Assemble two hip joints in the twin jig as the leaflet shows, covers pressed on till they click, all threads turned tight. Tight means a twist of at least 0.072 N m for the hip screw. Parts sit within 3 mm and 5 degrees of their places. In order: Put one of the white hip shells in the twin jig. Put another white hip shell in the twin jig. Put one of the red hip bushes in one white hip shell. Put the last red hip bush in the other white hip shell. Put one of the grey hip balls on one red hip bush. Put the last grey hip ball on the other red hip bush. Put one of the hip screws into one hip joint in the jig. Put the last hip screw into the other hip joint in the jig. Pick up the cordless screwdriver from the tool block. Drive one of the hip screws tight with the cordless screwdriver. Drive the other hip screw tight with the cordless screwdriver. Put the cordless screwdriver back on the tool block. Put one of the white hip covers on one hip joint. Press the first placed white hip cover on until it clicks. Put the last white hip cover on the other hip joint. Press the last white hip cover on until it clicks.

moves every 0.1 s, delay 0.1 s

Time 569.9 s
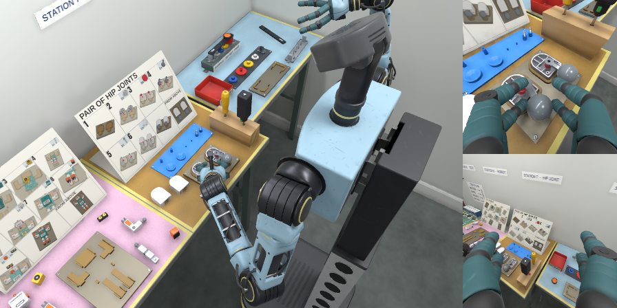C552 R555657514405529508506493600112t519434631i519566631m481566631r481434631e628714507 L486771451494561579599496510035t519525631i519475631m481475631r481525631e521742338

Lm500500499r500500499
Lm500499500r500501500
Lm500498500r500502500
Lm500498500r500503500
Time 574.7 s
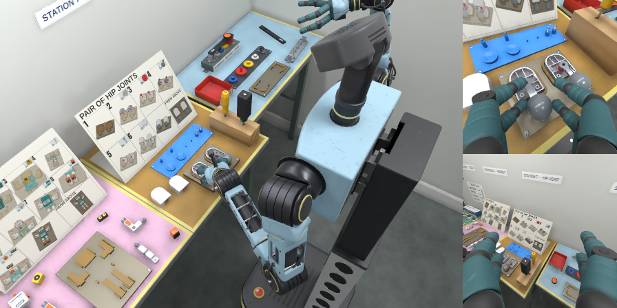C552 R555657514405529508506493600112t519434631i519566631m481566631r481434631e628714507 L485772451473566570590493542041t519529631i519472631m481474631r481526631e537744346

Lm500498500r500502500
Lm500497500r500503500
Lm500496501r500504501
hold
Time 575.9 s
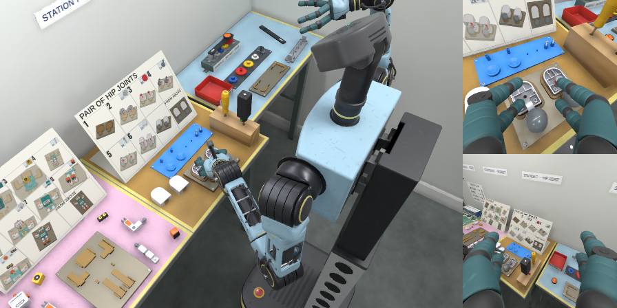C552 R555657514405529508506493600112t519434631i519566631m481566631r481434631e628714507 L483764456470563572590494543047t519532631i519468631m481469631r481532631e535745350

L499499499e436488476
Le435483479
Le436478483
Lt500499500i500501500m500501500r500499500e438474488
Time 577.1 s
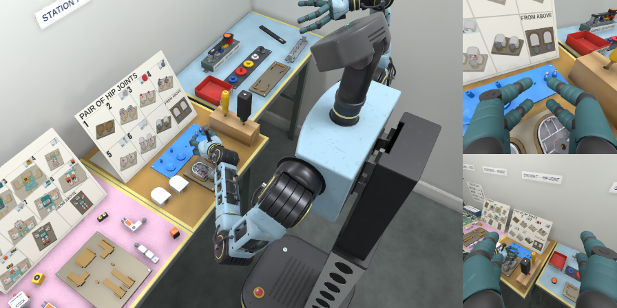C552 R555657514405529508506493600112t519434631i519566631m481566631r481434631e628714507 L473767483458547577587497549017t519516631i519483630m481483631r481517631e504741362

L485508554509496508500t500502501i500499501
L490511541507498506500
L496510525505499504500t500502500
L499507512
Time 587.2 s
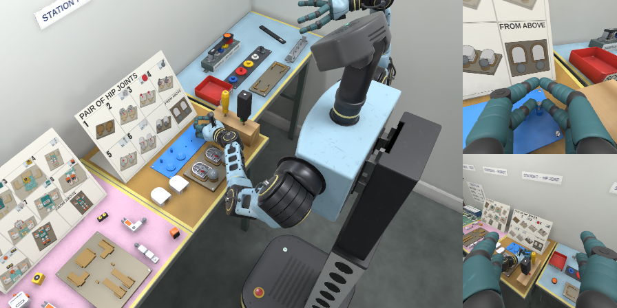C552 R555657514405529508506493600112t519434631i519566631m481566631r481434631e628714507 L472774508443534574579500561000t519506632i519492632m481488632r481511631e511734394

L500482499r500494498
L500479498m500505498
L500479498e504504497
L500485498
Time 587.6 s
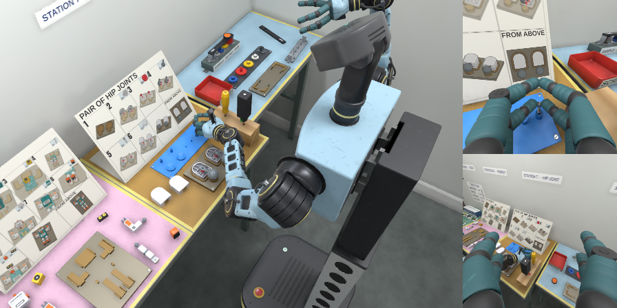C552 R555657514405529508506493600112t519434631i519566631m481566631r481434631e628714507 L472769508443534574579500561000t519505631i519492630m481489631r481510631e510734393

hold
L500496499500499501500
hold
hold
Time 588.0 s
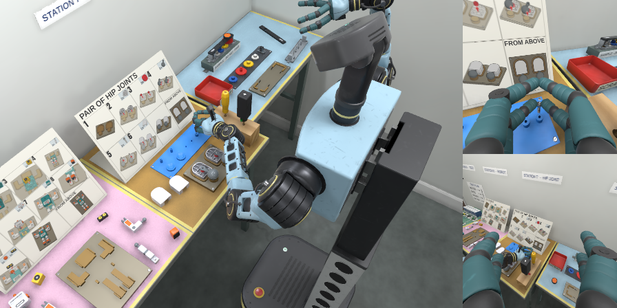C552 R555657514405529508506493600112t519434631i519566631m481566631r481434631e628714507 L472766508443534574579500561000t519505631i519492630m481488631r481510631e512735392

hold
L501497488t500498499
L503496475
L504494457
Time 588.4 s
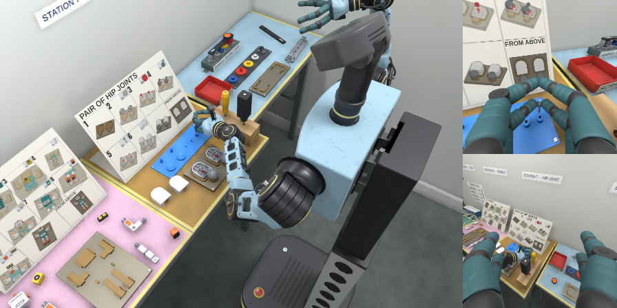C552 R555657514405529508506493600112t519434631i519566631m481566631r481434631e628714507 L472766508442534574579500562000t519505631i519492630m481488631r481510631e512736391

L506492444i500503499
L506491435e496516435
L507490431e495511431
L507490429e496505430
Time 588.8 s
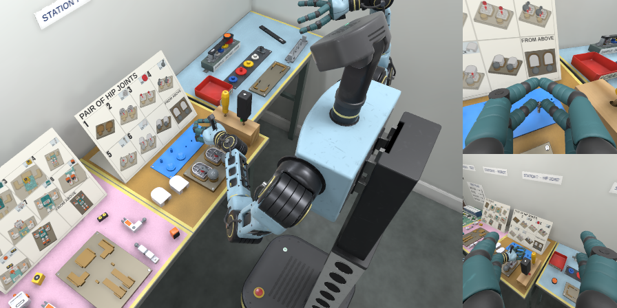C552 R555657514405529508506493600112t519434631i519566631m481566631r481434631e628714507 L473764492442535574579500562000t519505630i519492631m481488631r481510631e511741375

L507490429e499500430
L507490430e501495431
L507492434e502490435
L506499448e505490449
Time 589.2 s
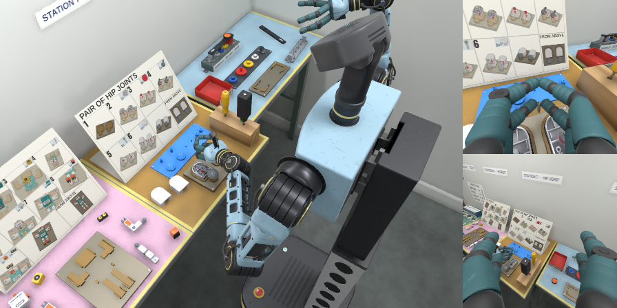C552 R555657514405529508506493600112t519434631i519566631m481566631r481434631e628714507 L475761470442535574579500561000t519505630i519492631m481488631r481510631e510742352

L504507464e511494465
L502509480e512498481
hold
hold
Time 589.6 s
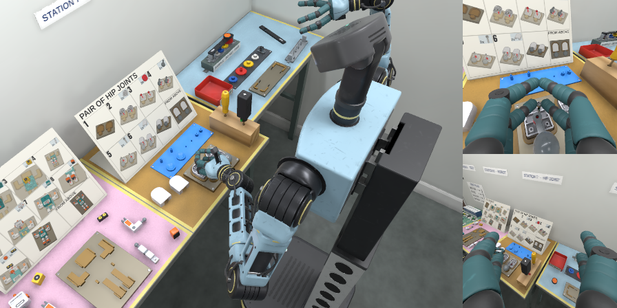C552 R555657513405529508506493600112t519434631i519566631m481566631r481434631e628714507 L477762456442534574579500561000t519505630i519492631m481488631r481510631e512740339

hold
L500500498
hold
L500501498
L499504499e506502501
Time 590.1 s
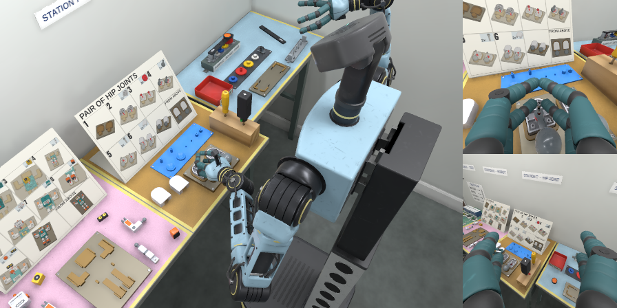C552 R555657514405529508506493600112t519434631i519566631m481566631r481434631e628714507 L477762455442534574579500562000t519505630i519492631m481488631r481510631e514740338

L499506499e509503501
L499507499e512503502
L500507499e511503501
L500506499
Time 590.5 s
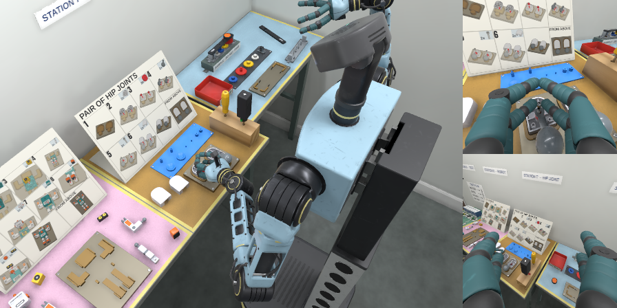C552 R555657514405529508506493600112t519434631i519566631m481566631r481434631e628714507 L476764455442534574579500562000t519505630i519492631m481488631r481510631e516741339

L501508499
L501510499
L500509499t500500499i500502499m500505499r500495498
Lt500505500i500498500m500501499r500500499
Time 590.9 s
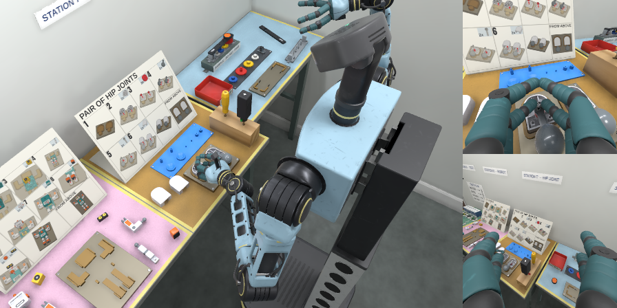C552 R555657514405529508506493600112t519434631i519566631m481566631r481434631e628714507 L477767455442534574579500562000t519505630i519492631m481488631r481510631e518741339

Lt500510501i500492501m500497500r500505500
Lt500510501i500491501m500495500r500507500
Lm500495500r500506500
Lm500497500
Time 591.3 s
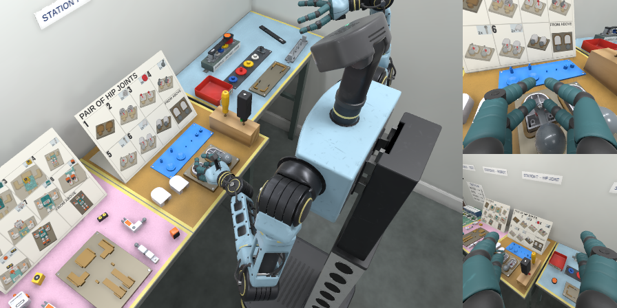C552 R555657514405529508506493600112t519434631i519566631m481566631r481434631e628714507 L476768455442534574579500562013t519515631i519486631m481485631r481514631e519742339

Lr500501500
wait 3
L500494499
L501488499500501500500t500506500i500495500m500494500r500506500
L503482501501506500500t500517500i500483500m500482500r500518500
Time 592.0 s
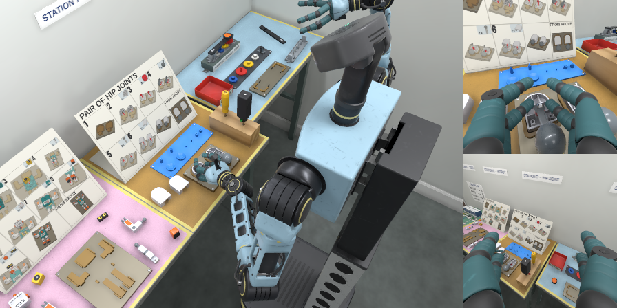C552 R555657514405529508506493600112t519434631i519566631m481566631r481434631e628714507 L476768455442534574579500562018t519517631i519483632m481483631r481517631e519742339

L505479504501511500500t500520500i500480500m500479500r500521500
L510480511502517501500m500484500
L514483517503521501500i500491499
L518486520503523501500
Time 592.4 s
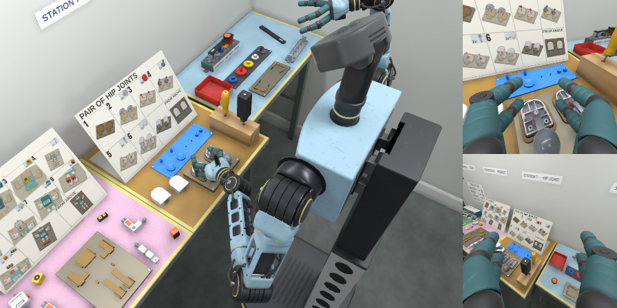C552 R555657514405529508506493600112t519434631i519566631m481566631r481434631e628714507 L478762457449533579584500554053t519535631i519466632m481465631r481534631e513739337

L519487522503525501500
L519487522503525501500
L519487522503525501500
L519487522503525500500
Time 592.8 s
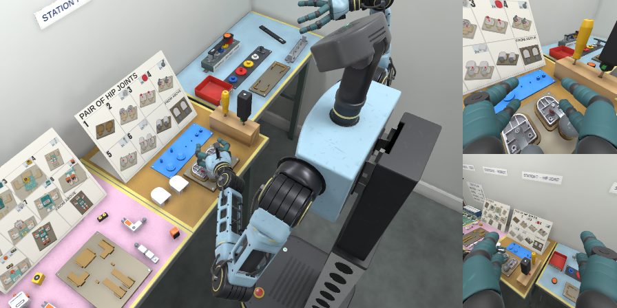C552 R555657514405529508506493600112t519434631i519566631m481566631r481434631e628714507 L484757465471530591595500531059t519538631i519462631m481462631r481538631e501735339

L520487522502526500500
L519488522502526500500
L519488523502526500500
L518488523503525499500
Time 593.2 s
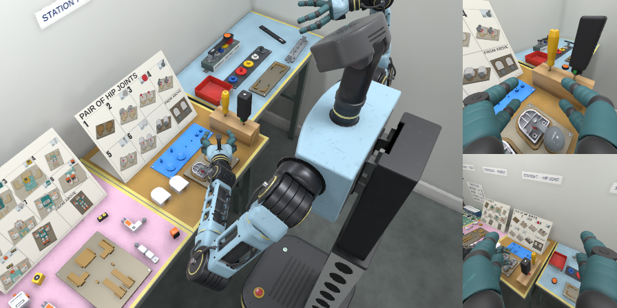C552 R555657514405529508506493600112t519434631i519566631m481566631r481434631e628714507 L491753473496527596600500504060t519538631i519462631m481462631r481538631e487727344

L518487523502525499500
L518487522502525499500
L518487522502525500500
L517488522502525500500
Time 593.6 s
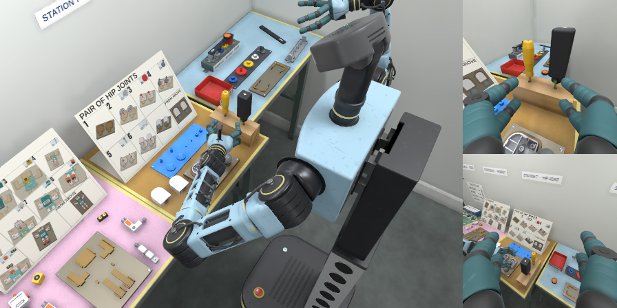C552 R555657514405529508506493600112t519434631i519566631m481566631r481434631e628714507 L498749481523524594597499477060t519538631i519462631m481462631r481538631e473715356

L517488522502524500500e486461550
L514490518501520500500e493470543
L512492514501516500500e498480533
L507495507500510500500e500488521
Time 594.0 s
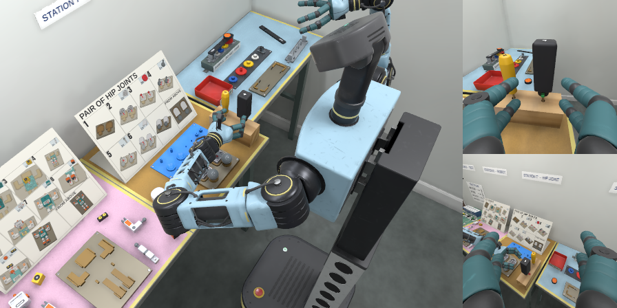C552 R555657514405529508506493600112t519434631i519566631m481566631r481434631e628714507 L504746488546521586588500453060t519538631i519462631m481462631r481538631e468703371

L504497503
hold
hold
hold
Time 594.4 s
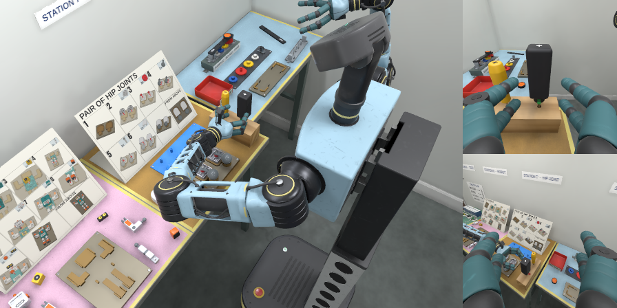C552 R555657514405529508506493600112t519434631i519566631m481566631r481434631e628714507 L506744490554521582584500445060t519538631i519462631m481462631r481538631e468700376

L504504505
L509508511
L514510519
L516510523
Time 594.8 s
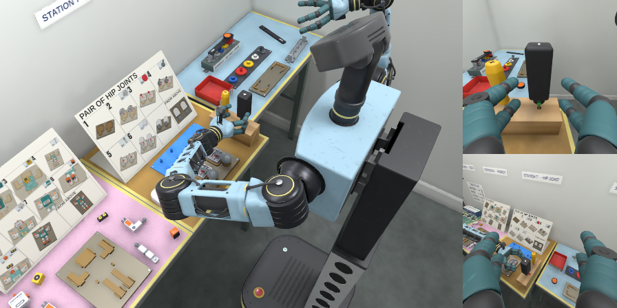C552 R555657514405529508506493600112t519434631i519566631m481566631r481434631e628714507 L508746492554521582584500445060t519538631i519462631m481462631r481538631e469701378

L516508523
L514505520
L510503513
hold
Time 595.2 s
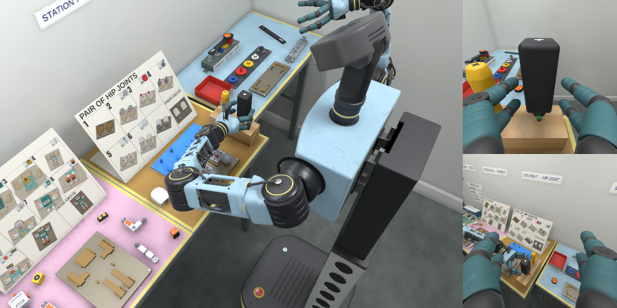C552 R555657514405529508506493600112t519434631i519566631m481566631r481434631e628714507 L512749500554521582583500445060t519538631i519462631m481462631r481538631e473704386

hold
Lt500494500i500506500m500506500r500494500
Lt500488500i500512500m500512500r500488500
Lt500488500i500512500m500512500r500488500
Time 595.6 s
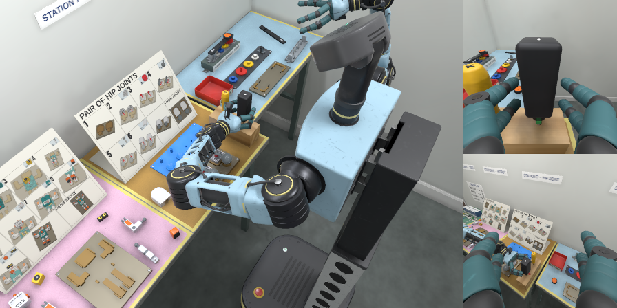C552 R555657514405529508506493600112t519434631i519566631m481566631r481434631e628714507 L513749501554521582584500445054t519535631i519464631m481464631r481536631e474704388

Lt500497499i500505499m500505499r500495499
Lt500486496i500522494m500522494r500478494
Lt500475490i500536484m500537483r500464484
Lt500468485i500545475m500546474r500455474
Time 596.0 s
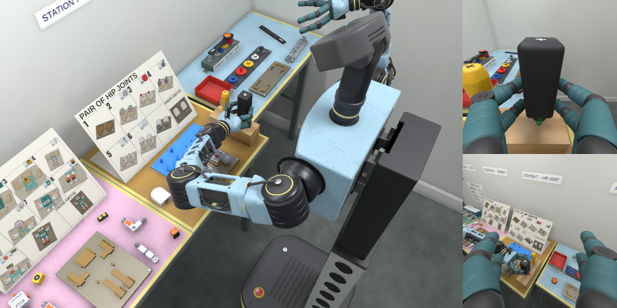C552 R555657514405529508506493600112t519434631i519566631m481566631r481434631e628714507 L513749501554521582584500445037t519526630i519474630m481473631r481526631e474704388

Lt500470487i500543476m500544475r500457476
Lt500472488i500542477m500543476r500459477
Lt500473489i500542478m500542478r500460479
Lt500474489i500541478m500541478r500461479
Li500540479r500461480
Lt500474490m500540479
L500494498
L500484498
L500472498
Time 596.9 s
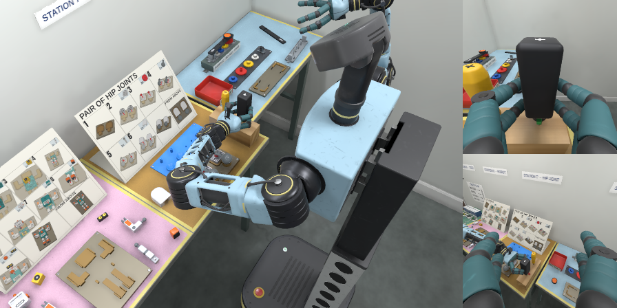C552 R555657514405529508506493600112t519434631i519566631m481566631r481434631e628714507 L513749501554521582584500445035t519525630i519474630m481474631r481525630e474704388

L501464498
L500460498i500540480r500462481
L500457497
L492463488500498500500
